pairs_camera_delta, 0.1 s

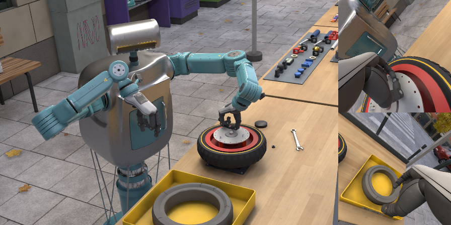R -67 62 1590, 8 90 44, 71 26 -65, 32, tips 16 15 124, 15 79 126, 6 44 74. L 240 69 1879, 7 90 43, 76 23 -61, 2, tips 18 -34 106, 19 -58 108, 7 -45 64. Base. Camera 1020, -8 -90 -44

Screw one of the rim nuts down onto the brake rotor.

R: position x=+0 y=+0 z=+0 grip=-1 thumb thumb_x=+0 thumb_y=+0 thumb_z=+0 middle middle_x=+0 middle_y=+0 middle_z=-1 | L: position x=+0 y=+0 z=+2 rotation rx=+2.4 ry=+19.7 rz=+9.5 grip=-2 thumb thumb_x=+0 thumb_y=-3 thumb_z=-1 index index_x=+1 index_y=+4 index_z=-2 middle middle_x=+0 middle_y=+0 middle_z=+0 | base forward=+0 left=+0 turn_left=+0.0
